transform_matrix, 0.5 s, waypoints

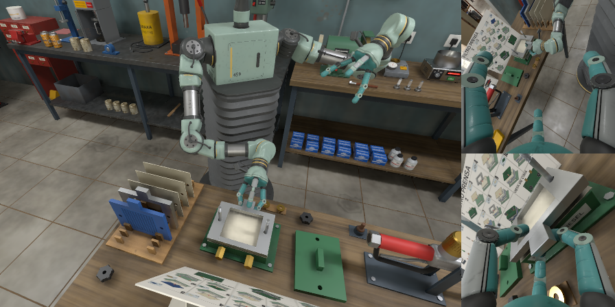R 589 -164 72, 77 -55 -32, -32 10 -94, 30, tips 0 -24 144, 14 18 144, -16 16 144. L 435 220 403, 14 -78 -61, -98 -18 0, 142, tips 0 82 147, 71 -41 147, -71 -41 147. Base. Camera 1038 -381 747, -72 24 -66, 32 95 0
right matrix: -0.552 -0.318 0.771 0.589 -0.829 0.104 -0.550 -0.164 0.095 -0.942 -0.321 0.072; gripper: 0.030; thumb: 0.000 -0.024 0.144; index: 0.014 0.018 0.144; middle: -0.016 0.016 0.144
left matrix: 0.111 -0.984 0.140 0.435 -0.599 -0.179 -0.781 0.220 0.793 0.002 -0.609 0.403; gripper: 0.142; thumb: 0.000 0.082 0.147; index: 0.071 -0.041 0.147; middle: -0.071 -0.041 0.147
base: 0.000 0.000 0.000

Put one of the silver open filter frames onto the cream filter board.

right matrix: -0.552 -0.318 0.771 0.573 -0.828 0.104 -0.551 -0.154 0.095 -0.942 -0.321 0.067; gripper: 0.047; thumb: 0.000 -0.030 0.146; index: 0.028 0.015 0.146; middle: -0.027 0.015 0.146
left matrix: 0.110 -0.984 0.140 0.434 -0.599 -0.178 -0.781 0.220 0.793 0.002 -0.609 0.403
